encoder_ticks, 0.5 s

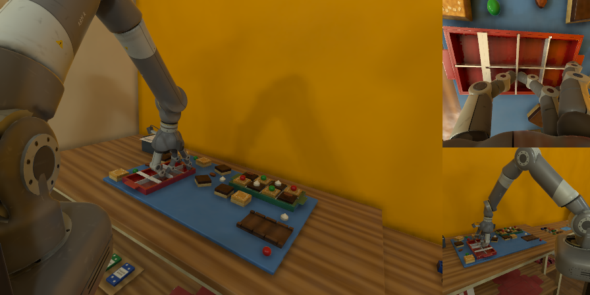R joints -2 41 -21 101 23 44 -12, 641 -117 46, 15 8 -99, 76 -64 6, 0, tips 0 -12 176, 30 104 173, 0 11 178, -30 100 174. Torso joints 711. Base. Camera -200 -232 437, 94 -10 -32, -8 -99 9
2025,2513,1804,3196,2310,2552,1907,0,0,-12,176,30,104,173,0,11,178,-30,100,174,711,0,0,2048

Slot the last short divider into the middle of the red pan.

2028,2518,1807,3195,2315,2546,1905,11,0,-19,176,30,106,172,0,15,178,-30,102,173,711,0,0,2048
